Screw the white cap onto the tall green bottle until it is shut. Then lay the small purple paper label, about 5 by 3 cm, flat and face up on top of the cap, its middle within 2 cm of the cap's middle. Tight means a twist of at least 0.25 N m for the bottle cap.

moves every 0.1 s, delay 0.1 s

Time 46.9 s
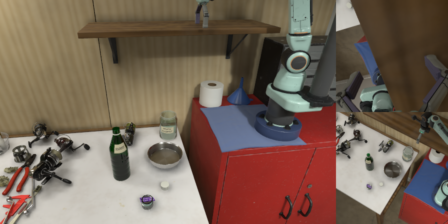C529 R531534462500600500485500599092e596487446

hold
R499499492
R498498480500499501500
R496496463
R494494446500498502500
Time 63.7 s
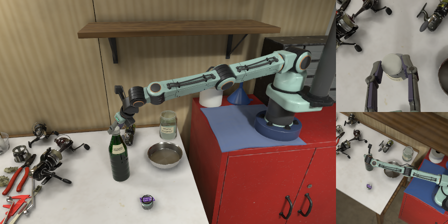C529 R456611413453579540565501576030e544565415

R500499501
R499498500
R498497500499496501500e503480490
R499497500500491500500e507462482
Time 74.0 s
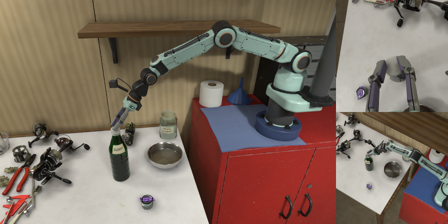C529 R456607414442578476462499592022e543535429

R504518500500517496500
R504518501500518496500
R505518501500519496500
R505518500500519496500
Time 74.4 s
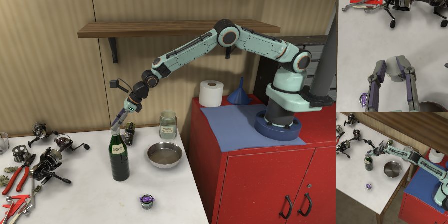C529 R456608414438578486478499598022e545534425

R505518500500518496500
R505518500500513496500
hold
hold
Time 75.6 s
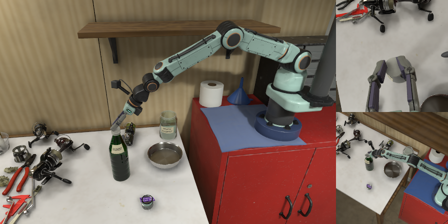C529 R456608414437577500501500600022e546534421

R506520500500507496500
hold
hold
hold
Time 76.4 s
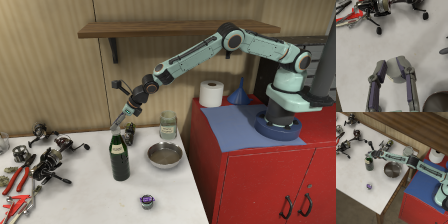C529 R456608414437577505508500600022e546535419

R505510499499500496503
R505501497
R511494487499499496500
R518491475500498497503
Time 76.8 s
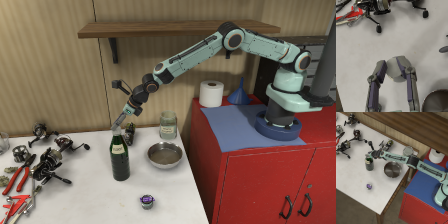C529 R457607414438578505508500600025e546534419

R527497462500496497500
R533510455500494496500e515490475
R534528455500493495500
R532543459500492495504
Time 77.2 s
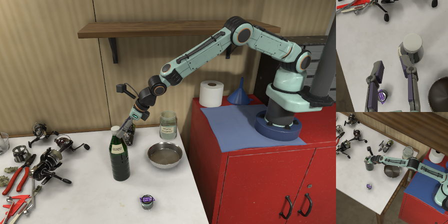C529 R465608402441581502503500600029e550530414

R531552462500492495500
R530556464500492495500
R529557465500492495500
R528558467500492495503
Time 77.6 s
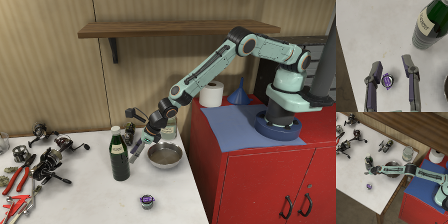C529 R475624390446584497494500600033e551536407

R523561471500493496500
R517563476500495497500
R508557484500497498500
R502547491
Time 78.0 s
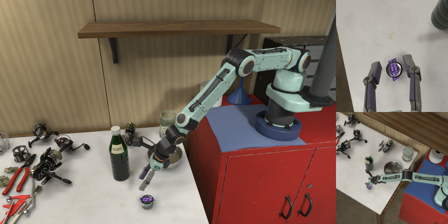C529 R482643381450586494487500599036e551549402

R499530497500499499500
hold
hold
R500501500
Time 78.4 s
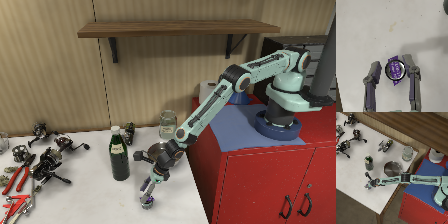C529 R482653380451587493486500599036e550561402

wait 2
R497505499500500500497
R494511499500501500492
R493515500
R493514500
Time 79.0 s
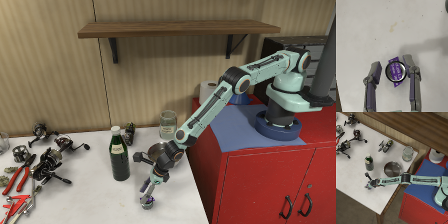C529 R481654380451587493486500599033e550563402

R495510500
hold
hold
R500501500500500500487
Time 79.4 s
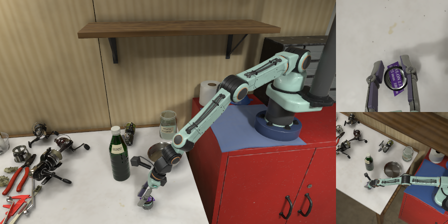C529 R479658380451587494487500599028e550569403

hold
hold
hold
hold
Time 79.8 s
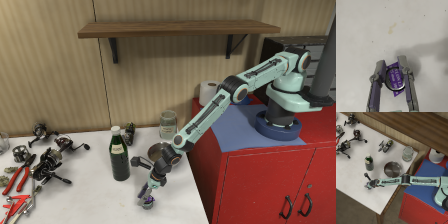C529 R479658380451587494487500599018e550569404

hold
R500494500
R499489500
R499489499
hold
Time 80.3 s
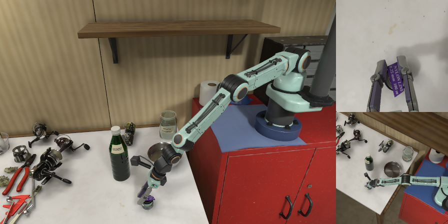C529 R479657380451587494487500599018e550568403

hold
hold
hold
R500489501
R499477501
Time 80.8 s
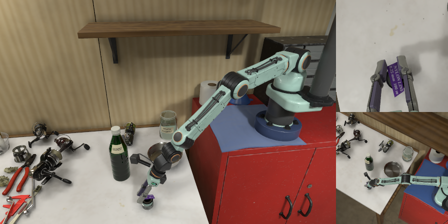C529 R479655379451587494487500599018e550566403

R496460505
R492448509
R486442517
R481441524
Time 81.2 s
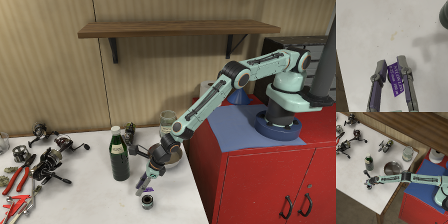C529 R478645381450587494487500599018e550556403

R477442530
R474442531
R474443532
R473444532
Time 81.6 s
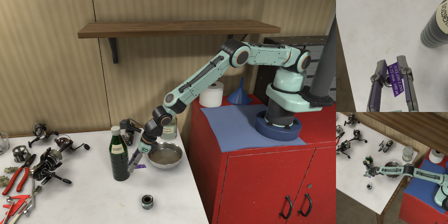C529 R471626389451587494487500599018e548542409

R473447534
R471451536
R469464538
R468478539
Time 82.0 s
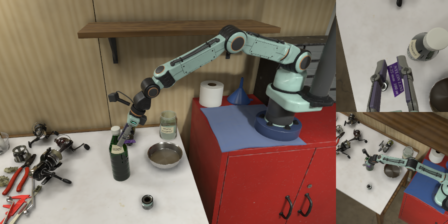C529 R463609399451587494487500599018e547536417

R470493537
R475502531
R483504521
hold
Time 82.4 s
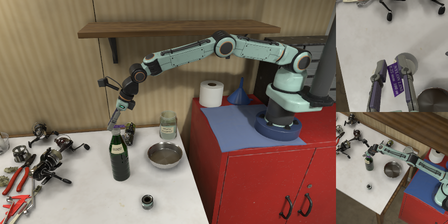C529 R453604411451587494487500599018e542543425

hold
hold
hold
hold
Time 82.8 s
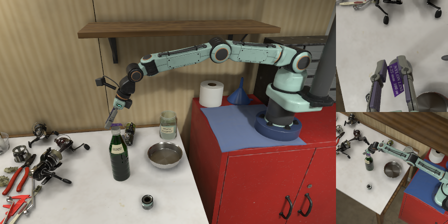C529 R451605413451587494487500599018e541547428

R500505501
R500510501
R500512501
R500510501500500501516
hold
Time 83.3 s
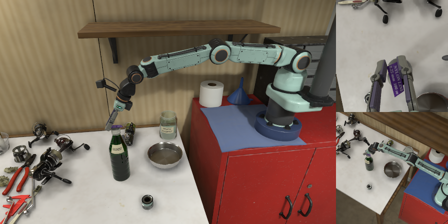C529 R451607414451587494487500599018e541548428

R500504500500500500500
R500501500
hold
hold
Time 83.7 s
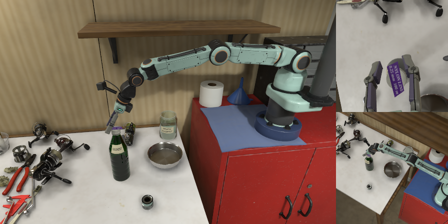C529 R451609414450587494487500599034e540548428

R503491501
R507482501
R515469502
R523461503
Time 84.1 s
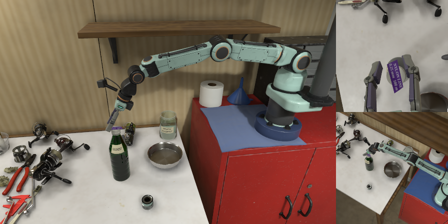C529 R452606414450587494487500599034e541545427

R531455504
R535454505e530438493
R533459505
R527467505
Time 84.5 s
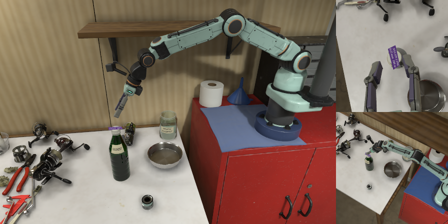C529 R461592415450586494487500599034e548526426

R517479503
R509489502
hold
hold
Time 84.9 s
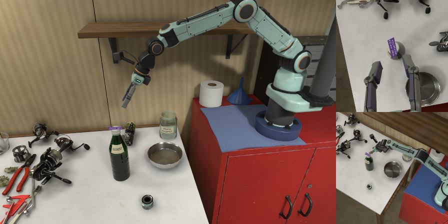C529 R467585416450586494487500599034e554516425

hold
hold
hold
hold
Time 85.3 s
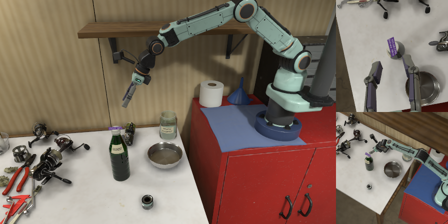C529 R467585417450587494487500599034e554516425

hold
hold
hold
hold
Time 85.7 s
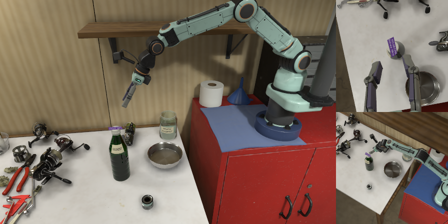C529 R467585417450587494487500599034e554516425

done
